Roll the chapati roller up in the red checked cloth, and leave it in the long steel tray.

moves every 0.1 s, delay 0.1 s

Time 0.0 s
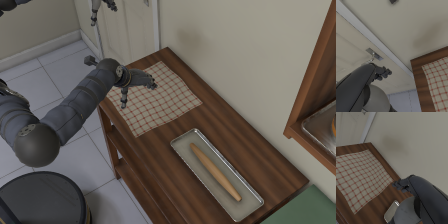C550 R468725458500600500559500581096t515488623i521606624m504606625r487607622l472604602e426664364 L434708546500600500441500419096t515512623i521394624m504394625r487393622l472396602e346688547

hold
B502500494
B507500479
B513500461
R502501499 L503501499 B518499449
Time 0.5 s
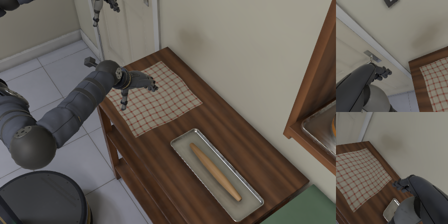C550 R470724452500600500564500577096t515488623i521606624m504606625r487607622l472604602e423664360 L441708542500600500436500423096t515512623i521394624m504394625r487393622l472396602e354688547

B518499449
B514499459
B508500478
hold
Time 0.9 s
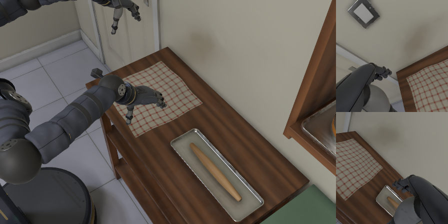C550 R475725438500600500573500569096t515488623i521606624m504606625r487607622l472604602e416664353 L458709531499600500427500431096t515512623i521394624m504394625r487393622l472396602e371688547

R497498502 L496498502
hold
hold
hold
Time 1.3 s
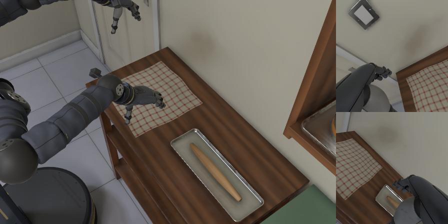C550 R475725439500600500572500569096t515488623i521606624m504606625r487607622l472604602e417664354 L457708532500600500428500431096t515512623i521394624m504394625r487393622l472396602e370688547

hold
hold
R502501500t500501500i500499500m500499500r500499500 L497502502t500499500i500501500m500501500r500501500
R518510495500501500500t500509501i500491501m500491500r500491500l500493504 L488517509500502500500t500491501i500509501m500509500r500509500l500507504e485504520
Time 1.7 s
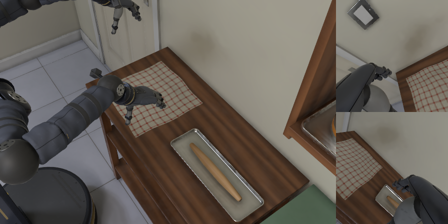C550 R475725439500600500572500569096t515488623i521605624m504606625r487606622l472604602e417664354 L456708532500600500428500431096t515512623i521395624m504394625r487393622l472396602e370688548

R535520490t500511501i500487501m500488500r500488500l500491505 L477534517500503500500t500489501i500513501m500512500r500512500l500509505e475514534
R543525488500501500500t500515501i500486501m500488500r500488500l501491504 L471542523500503500500t500485501i500514501m500512500r500512500l500509504e469524538
R543525488500502500500t500508500i500495500m500489500r500489500l501491504 L471543523499504500500t500487500i500512500m500512500r500512500l501510504
R543526487t500509501i500497500m500498500r500494500l500495502 L470542522499504501500t500487500i500512500m500512500r500512500l501508503
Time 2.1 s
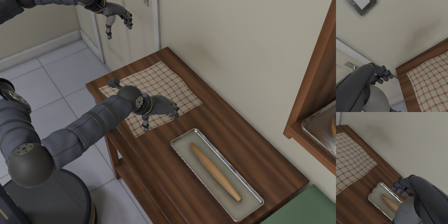C550 R491734434499600501574500567074t515503624i521591626m504592625r488592622l473594607e426672355 L446725540501600500424500435072t515496624i521411626m504408625r488408622l472406607e358697562

R543525487500502499500t500503500i500498500m500498500r500498500l500496502 L470541521500504501500t500487500i500511500m500512500r500512500l500513502
R543525487500502499500t500508500i500497500m500498500r500498500 L471541521500504500500t500489500i500510500m500512500r500512500l500513501
R543524487499502499500t501516499i500492500m500494500 L471542521500504500500t500496500i500505500m500505500r500505500
R543524487499502499500t500501500i500499500m500499500 L470542522500504500500t500498500i500504500m500505500r500505500l500502499
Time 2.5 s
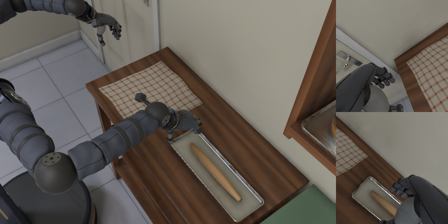C550 R508744430499600501575500566065t515509625i521588626m504590625r488589622l473589609e433681357 L435740548500600500421500439047t515484624i521423626m504421625r488421622l472421610e347706570

R543524487t500494500m500499500 L470541522500504500500m500501500l500500499
R544525487500502499500i500502500 L471541522500504501500t500492499i500506499m500503499
R543526488500502499500 L473538520500504501500t500499500i500501500m500501500
R535528490 L483524512t500499500i500499500
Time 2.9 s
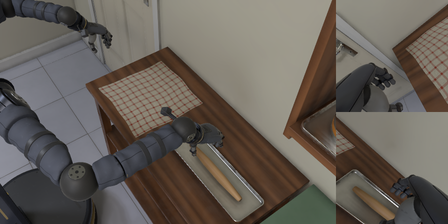C550 R527755424500600500577500564065t515507625i521587626m504588625r488588622l473589609e442701363 L422758557500600500417500444039t515480624i521427625m504424625r488424622l472422609e330717577

R525529493500501499500 L494509504t500502500
R514531496 Lt500501500
R506531498
R501520500
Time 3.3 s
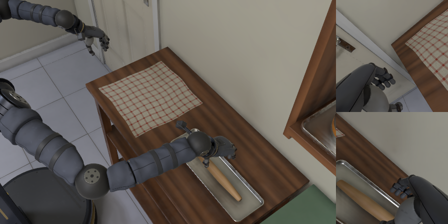C550 R536770421500600500578500563066t515506625i521587626m504588625r488588622l473589609e446718372 L419762559500600500417500445042t515481624i521425625m504424625r488424622l472422609e324720578

L499499501
hold
hold
hold
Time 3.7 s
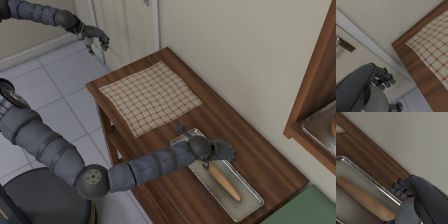C550 R536771422501600500578499563066t515506625i521587626m504588625r488588622l473589609e446718372 L419762559500600500417500445042t515481624i521425625m504424625r488424622l472422609e324719578

hold
R500513499t500508500i500492500m500492500r500492500l500494500
R500526498500501500500t500503500i500499500m500499500r500495500l500496500
R500531499t500513500i500495500m500497500r500495500l500496499
R501526499t500504500i500495500m500495500r500495500l500498499
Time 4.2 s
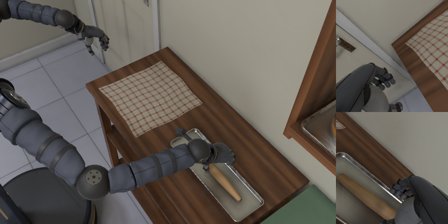C550 R536778421500600500578499562058t515511625i521583626m504584625r488582622l473584610e446722373 L419762559500600500417500445042t515481624i521425625m504424625r488424622l472422609e324719578

R500515500i500495500m500495500l500496500
Rt500502500i500495500m500495500r500495500l500495500
Rt500504499m500499499
Rt501515498i500492499m500496499r500499500
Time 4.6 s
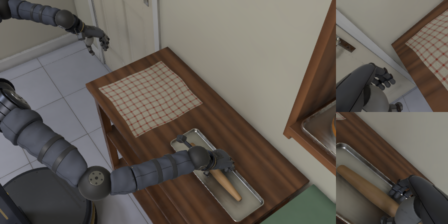C550 R536784421500600500578499562047t515516625i521578626m504579625r488577622l473579609e446724374 L419762559500600500417500445042t515481624i521425625m504424625r488424622l472422609e324719578

Rt500505500i500495500m500493500r500496500l500496500
Rt500509501i500488500m500489501r500488500l500488500
Rt499494500i500496500m500489500r500488500
Rt499495500m500495500r500494500l500495500
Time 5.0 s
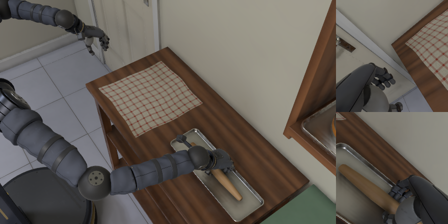C550 R536784421501600500578499562031t516524625i521570626m504570626r488569622l473571609e446724374 L419762559500600500417500445042t515481624i521425625m504424625r488424622l472422609e324719578

Rt500500499i500497499l500497500
Rt500512498i500495499m500499499r500498499
Rt501518497i500492499m500498499
Rt501519496i500490498m500496499l500498500
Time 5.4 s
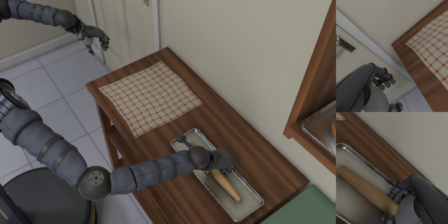C550 R536784421501600500578499562030t515523624i521568625m504567625r488566622l473566609e446724374 L419762559500600500417500445042t515481624i521425625m504424625r488424622l472422609e324719578

hold
Rt501516496i499489497
Rm500496498
hold
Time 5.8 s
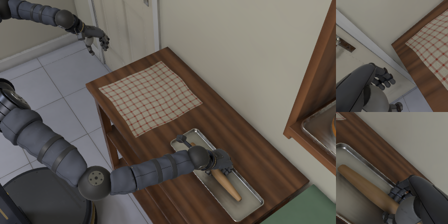C550 R536784421501600500578499562028t515524624i521567626m504567625r487566622l472564609e446724374 L419762559500600500417500445042t515481624i521425625m504424625r488424622l472422609e324719578

hold
R500482500
R500465500
R500456500
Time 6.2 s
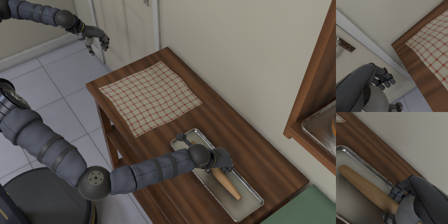C550 R536777421501600500578499562028t515524624i521567626m504567625r487565621l472564609e446721373 L419762559500600500417500445042t515481624i521425625m504424625r488424622l472422609e324719578

R499461500
R500475500
hold
hold
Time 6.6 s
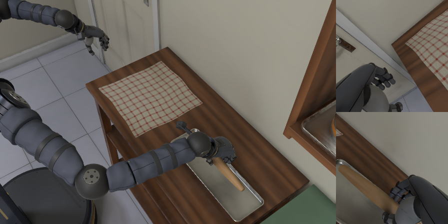C550 R536766421501600500578499562028t515524624i521567626m504567625r487565621l472564609e446717371 L419762559500600500417500445042t515481624i521425625m504424625r488424622l472422609e324719578

hold
R485499518
R471499536
R464500544
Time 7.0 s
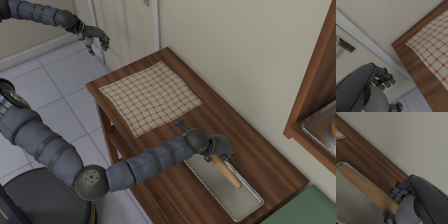C550 R530766428501600500578499562028t515524624i521567626m504567625r487565621l472564609e445715369 L419762559500600500417500445042t515481624i521425625m504424625r488424622l472422609e324719578

R465500544
R466500543
R466501543500500501500t500516496m500497499
R466500543
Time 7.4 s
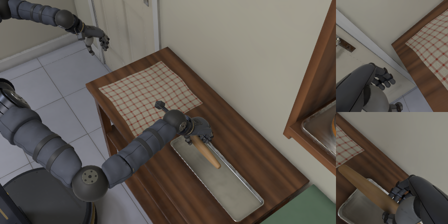C550 R515767447500600500578500562028t515524624i521567626m504567625r487565621l472564609e445716370 L419762559500600500417500445042t515481624i521425625m504424625r488424622l472422609e324719578

R465499544e506513513
R465499543
R466500543
R466500543
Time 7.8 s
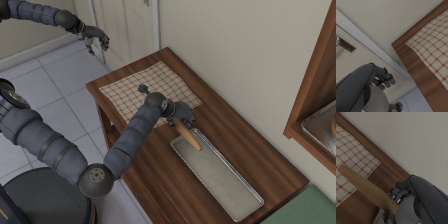C550 R500767465500600500578500562028t515524624i521567626m504567625r487565621l472564609e448723377 L419762559500600500417500445042t515481624i521425625m504424625r488424622l472422609e324720578

R466500543
R466500543500501500500
R466500543
R465500544
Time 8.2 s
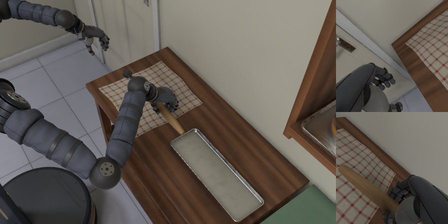C550 R486767484500600500579500561028t515524624i521567626m504567625r487565621l472564609e450734390 L419762559500600500417500445042t515481624i521425625m504424625r488424622l472422609e324719578

R465500543
R465501543
R466502542
R471507536
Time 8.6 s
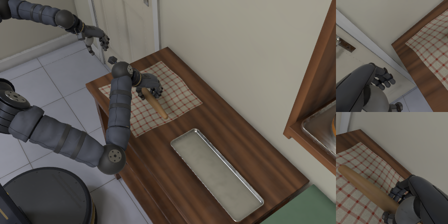C550 R473767500500600500579500561028t515524624i521567626m504567625r487565621l472564609e451741404 L419762559500600500417500445042t515481624i521425625m504424625r488424622l472422609e324719578

R479514527e496510526
R488525515
R495530505
R498521500
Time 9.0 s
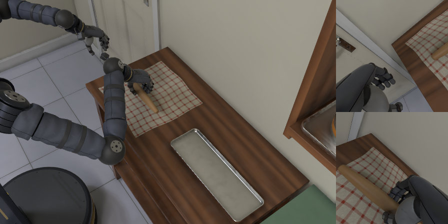C550 R465775510500600500579500561028t515524624i521567626m504567625r487565621l472564609e449746416 L419762559500600500417500445042t515481624i521425625m504424625r488424622l472422609e324719578

hold
R501500500
hold
R500500500
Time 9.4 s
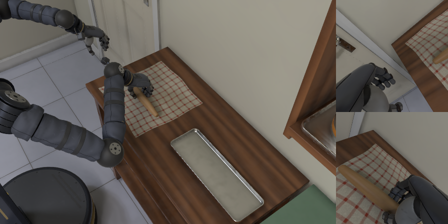C550 R465779510500600500579500561028t515524624i521567626m504567625r487565621l472564609e448748415 L419762559500600500417500445042t515481624i521425625m504424625r488424622l472422609e324719578

R499506500500499500500
R498512500
R499514500500499500500
R499511500t499516496i500489497
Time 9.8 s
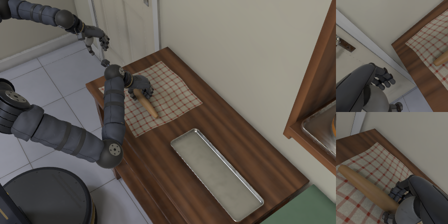C550 R465782510500600500578500562028t515524624i521567626m504567625r487565621l472564609e447749415 L419762559500600500417500445042t515481624i521425625m504424625r488424622l472422609e324719578

R500506500
hold
hold
hold
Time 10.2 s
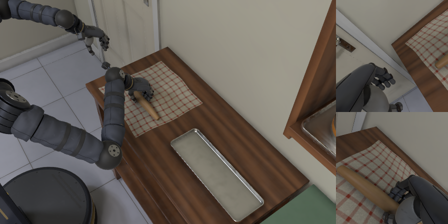C550 R465785510500600500578500563028t514524624i521567625m504567625r487566622l472564609e446750414 L419762559500600500417500445042t515481624i521425625m504424625r488424622l472422609e324719578

Rt500508499i500495499m500498500r500499500
Rt501500500i500499500m500499500r500499500
Rt500499500i500502500m500501500r500502500l500502500
Rt500498500i500503500m500503500r500503500l500503500
Rt500497500i500504500m500505500r500505500l500505500
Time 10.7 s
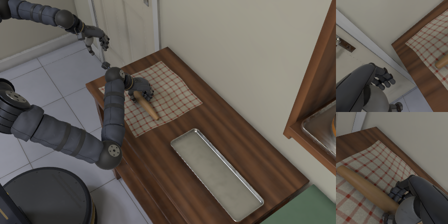C550 R465784510500600500578500563032t514521625i521569626m504568625r487567622l472566609e446750414 L419762559500600500417500445042t515481624i521425625m504424625r488424622l472422609e324719578

Rt500495500i500506500m500506500r500508500l500510500
Rt500497500m500505500r500507500l500511500
Rl500508500
hold
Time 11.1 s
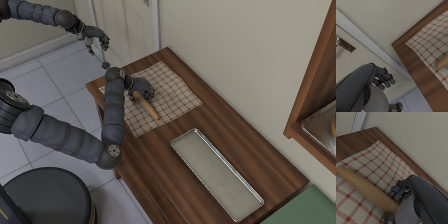C550 R465784510500600500578500563042t514518625i521575626m504574625r487575622l472576609e446750414 L419762559500600500417500445042t515481624i521425625m504424625r488424622l472422609e324719578

hold
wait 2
R499493500 L500502494
R499482500 L501505484500500499500
R500476497 L501508476
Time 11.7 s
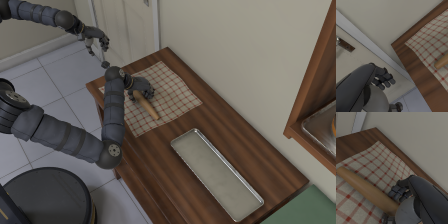C550 R464781510500600500578500563042t514518625i521575626m504575625r487576622l472578609e447749415 L419763556500600500417500445042t515481624i521425625m504424625r488424622l472422609e325720577

R500477492 L500509474
R500483483500501500500 L501510475
R500491472500502500500 L502510476501500500500
R501498464500503500500e501490464 L504510476
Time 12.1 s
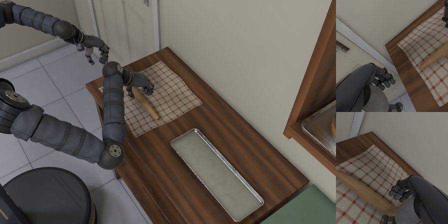C550 R465774503501600500579499561042t514518625i521575626m504575625r487576622l472578609e448746409 L420767546501600501417501445042t515481624i521425625m504424625r488424622l472422609e330724575

R500500461500503500500 L506510477
R500500460500503500500 L508512478
R500500461500503500500 L510513479
R500500461500503500500 L511514481e517506489
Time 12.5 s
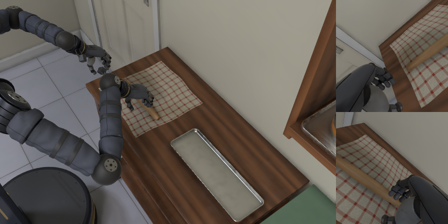C550 R465774486501600501582499558042t514518625i521575626m504575625r487576622l472578609e447740391 L423772536501600501417501445042t515481624i521425625m504424625r488424622l472422609e337728570

R500501463500503500500 L512514481
R500507470 L513513481
R500516482500501500500 L512514481
R500516492 L509511486
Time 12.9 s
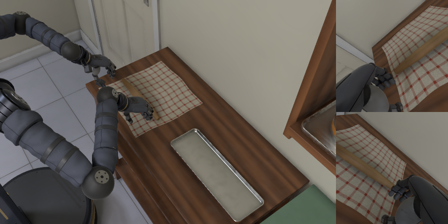C550 R465777473501600501583499555042t514518625i521575626m504575625r487576622l472578609e445733378 L429778528501600501417501445042t515481624i521425625m504424625r488424622l472422609e344732565

R500509498 L505505493
hold
hold
hold
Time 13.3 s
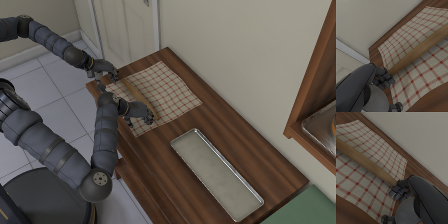C550 R465779473501600501583499555042t514518625i521575626m504575625r487576622l472578609e444733377 L430779526501600501417501445042t515481624i521425625m504424625r488424622l472422609e346733563

R501510502500498500500 L500509501500498499500
R502519503500496500500 L500519501500497499500
R501521502 L499521500500498500500
R500516501 L500516500500499500500
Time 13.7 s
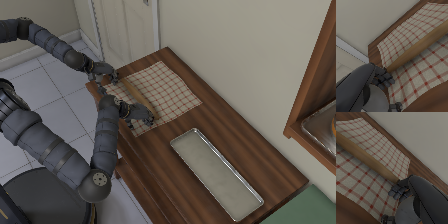C550 R465785474501600501582499558042t514518625i521575626m504575625r487576622l472578609e443735378 L430785526501600501418502442042t515481624i521425625m504424625r488424622l472422609e345736562

R499509500 L500509500
Rt501501500
Rt502500500
R501506500
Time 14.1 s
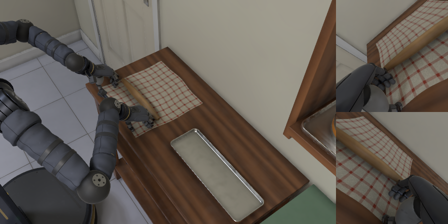C550 R465786474501600501581499558042t514518624i521575626m504575625r487576622l472578609e443735378 L430787526501600501418502442042t515481624i521425625m504424625r488424622l472422609e345737561

Rt502505500i500495500m500496500r500495500l500496500 L500504500t500497501i500504500m500504500r500504500l500506500
R501505499t501505500i500495500m500495500l500495500 Lt500496500i500505500m500505500r500505500
R501504500i500494500m500495500r500495500l500495500 L501504501i500505500m500505500r500505500l500506500e501498501
Rt501505500i500494500m500495500r500495500l500495500 Lt501495500i500505500m500505500r500505500l500506500
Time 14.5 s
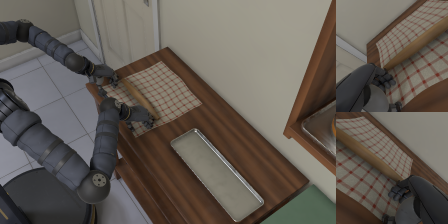C550 R465786474501600501581499558036t514520624i521571626m504570625r487571622l472573609e443736378 L430787526501600501418501442036t514480624i521429625m504429625r488429622l472428609e345736562

R502503500i500494500m500495500r500495500l500495500 Li500505500m500505500r500505500l500505500
R502503500t501504500i500494500m500495500r500494500l500495500 L502504502i500505500m500505500r500505500l500505500
R503503501t501505500i500493500m500495500r500494500l500495500 L503504503t501494500i500505500m500505500r500505500l500505500
R504503502i500493499m500495500r500494500l500495500 L503504503t501493500i500505500m500505500r500505500l500505500
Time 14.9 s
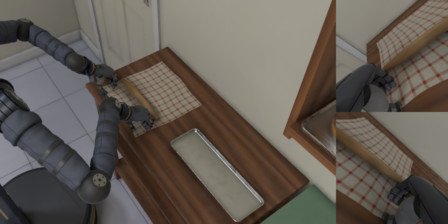C550 R466786474501600501581498558027t514523624i521565626m504565625r487564622l472567609e443736378 L430787526501600501418501442029t514479625i521435625m504435625r488435622l472434609e345736562

R504504502t501505500i500493499m500495500r500494500l500495500 L503504503i500505500m500505500r500505500l500504500
R503504502t500505500i500493500m500495500r500494500l500495500 L504504504t501492500i500506500m500505500r500505500l500505500
R504504502m500495500r500494500l500495500 L504504504t500491499i500506500m500505500r500505500l500504500
R504504502t500506500i500495500m500495500r500494500l501494500 L504504503t500491499i500506500m500505500r500505500l500504500
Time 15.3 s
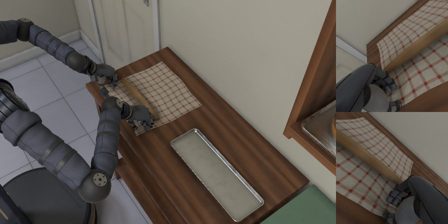C550 R467786475501600501581499558018t515526625i521558626m504559625r487558622l472562609e443736379 L431786527501600501418501442020t515476625i521441626m504440625r488440622l472439609e346736562

R504504502t500506500i500493500m500495500r500494500l501494500 L504504503t500491499i500506500m500505500r500505500l500504500
R504504502t501507500m500494500r500494500l500494500 L504504504i500506500m500505500r500505500l501504500
R504504502t501507500i500494499m500494500r500494500l500495500 L503504504t501493500i500506499m500505500r500505500l501505500
R504504502t501508500i500495499m500494500l500495500 L503504504t501493500i500506499m500505500r500506500l500505500
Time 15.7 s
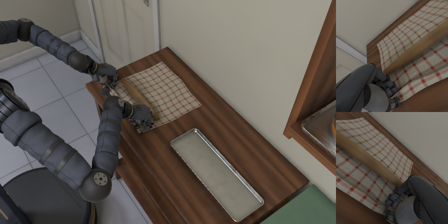C550 R468786476501600501581499558005t515531625i521550626m504552626r487550622l472554609e443737380 L433787528501600501418501442006t515469625i521449626m504447626r488447622l473445609e346735561

R504504502t500508500m500494500l500495500 L504504504t500493500m500506500r500506500l500504500
R504504502t500508499 L504504504t500491499l500505500
R504504502t501510498i499497499m501497499 L503505504t500491499
Rt502521493i499491497m501495497 L503505503t500489499
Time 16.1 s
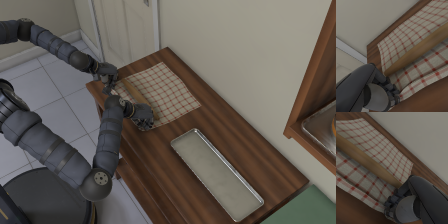C550 R469786477501600501581498558000t514534626i521547625m504547626r487548622l472549609e444737381 L434786529501600501418502442000t515466626i521453625m504452626r488453622l472450609e347735561

R503503501t504531487i498486493m501492495 L502504503t501488497i500504499m500503499
R504497501t504533485i498484492m501491495 L502497504t502477492i499510496m500506497
R505489502 L503490505t504468486i498515493m501508496
R506483503 L505483505t504467484i497517492m501508495
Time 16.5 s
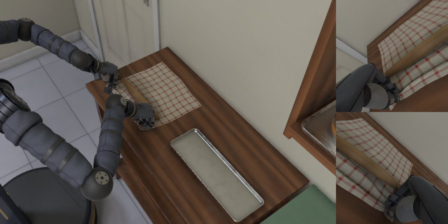C550 R471784477501600501582499558000t514538625i521549625m505546625r487548622l472549609e444737381 L435785530501600501418501442000t515463626i522451625m504454626r488453622l472451609e347734562

R507481503 L505480505
R509481504 L507480507
R510484506 L509483508e506487502
R508490505 L507490506t503468485
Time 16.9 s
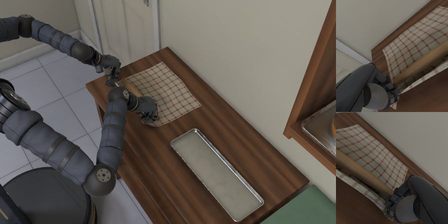C550 R474777479501600501581499558000t515538625i521549625m505546625r487548622l472549609e446736384 L438777532501600501418502442000t515462625i521451625m503454625r488453622l472451609e349730562

hold
hold
hold
R508498505 L507499506
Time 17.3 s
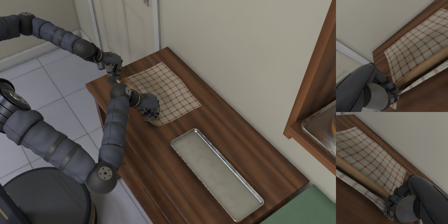C550 R475776480501600501582499558000t515538625i521549625m505546625r487548622l472549609e447736384 L439776533501600501418502442000t515462625i521451625m503454625r488453622l472451609e349729563

R517496511e506501514 L515498511
R522497514 L519498514499500501500
R521499514498500502500 L518500514498500503500
R520504513496500505500 L517504513496500506500
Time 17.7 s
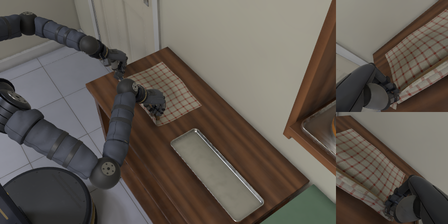C550 R482774485500600500582500558000t515538625i521549625m505546625r487547622l472549609e449737392 L446775538499600499418499442000t515462625i521451625m503454625r488453622l472451609e353727561

R519508512494500508500 L515508512494500509500
R516512511494500508500 L512512510495500508500
R513514509496500505500 L510514508497500504500
R509516506498500502500 L506515505
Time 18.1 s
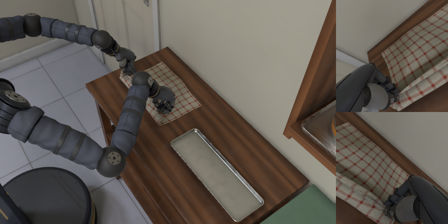C550 R488778490490599493581512557000t514538625i521549625m505546626r487547622l472549609e451738400 L450779541490599493419487443000t515462625i521451625m503454625r488453622l472451609e358726557

R506516503 L504514504500500501500
R502513500 L501511502
hold
Lt503473488i498515493m501506497
